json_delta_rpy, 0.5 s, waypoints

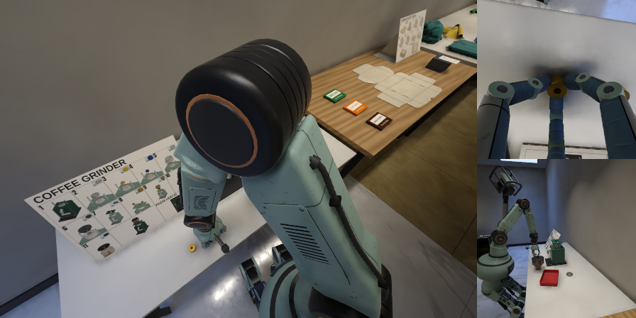R 231 214 764, 0 0 -100, 16 99 0, 19, tips 0 -17 146, 16 9 146, -15 8 146. Base. Head -22 53. Camera 44 182 1453, 55 -22 -80, -37 -93 0

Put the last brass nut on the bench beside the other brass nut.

{"arm": {"position": {"x": 0.6, "y": -0.3, "z": 0.0}, "rotation": {"roll": -0.4, "pitch": 0.2, "yaw": 1.0}, "grip": 0.18, "thumb": {"thumb_x": 0.0, "thumb_y": -4.7, "thumb_z": 0.1}, "index": {"index_x": 4.1, "index_y": 2.3, "index_z": 0.1}, "middle": {"middle_x": -3.9, "middle_y": 2.5, "middle_z": 0.2}}, "base": {"forward": -0.1, "left": -0.1, "turn_left": 0.0}}
